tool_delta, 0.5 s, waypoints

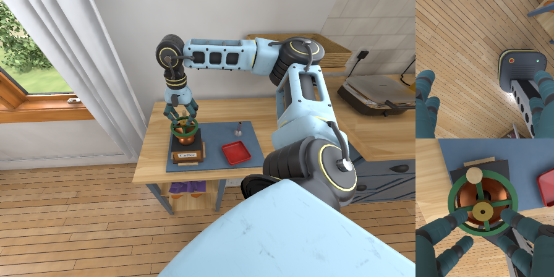R -92 361 402, 0 100 -1, 99 0 -11, 37, tips 19 -27 131, 19 26 131, -19 23 130, -19 -23 130. L -457 332 -153, 0 100 0, 70 0 72, 112, tips 19 66 131, 19 -66 131, -19 -66 131, -19 66 131. Base. Head -46 50. Camera 1377, 0 76 65, 100 0 0

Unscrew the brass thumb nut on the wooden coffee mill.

R513498497501500638499t500501500i500499500m500502500r500496501 L500500500 B500500500
